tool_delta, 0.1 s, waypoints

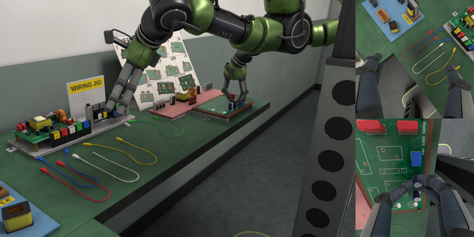R 231 365 1121, 6 100 -7, 84 -9 -54, 5, tips 0 -10 144, 12 13 146, -12 11 147. L -135 203 628, -48 87 -14, -18 6 98, 126, tips 0 75 145, 12 -74 147, -12 -74 147. Base. Camera 418, 1 37 93, 100 -1 0

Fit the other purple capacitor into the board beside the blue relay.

R500500504501500500500t500499500i500501500m500500500 L500500500500500500500 B500500500
